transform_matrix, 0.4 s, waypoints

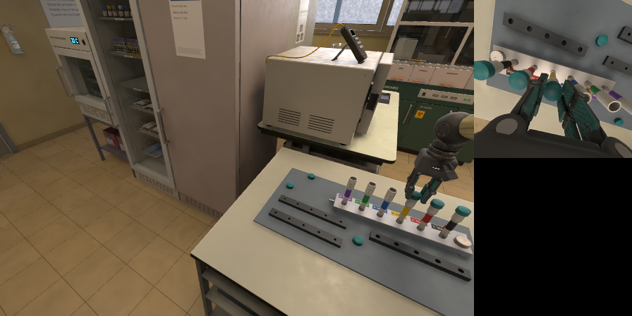R 739 -498 177, 0 -1 -100, 38 93 0, 29. Base. Camera 139 11 672, 82 11 -56, 13 -99 0
matrix: -0.926 0.377 0.002 0.739 0.377 0.926 -0.006 -0.498 -0.004 -0.005 -1.000 0.177; gripper: 0.029
base: 0.000 0.000 0.000

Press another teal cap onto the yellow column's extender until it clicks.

matrix: -0.922 0.387 0.003 0.739 0.387 0.922 -0.004 -0.498 -0.004 -0.002 -1.000 0.163; gripper: 0.019
